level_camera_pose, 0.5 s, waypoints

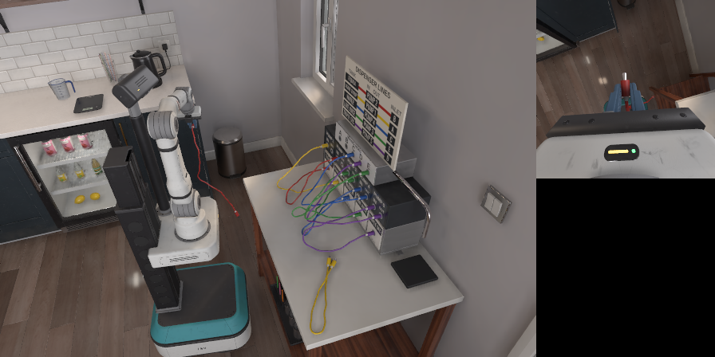R -428 949 1630, -3 93 37, 100 2 4, 15. Base. Camera 1997, -4 63 78, 100 6 0
R393737657497593537600502504015 B500500500

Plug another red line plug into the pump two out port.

R402689661504577564600500493000
